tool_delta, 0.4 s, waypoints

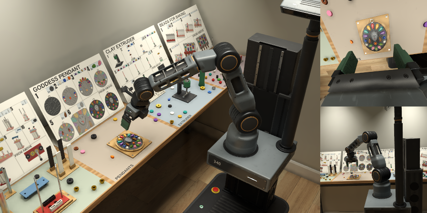R -117 950 1311, -27 94 20, 60 0 80, 94. Base. Camera 1879, 0 56 83, 100 0 0

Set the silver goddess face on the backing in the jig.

done
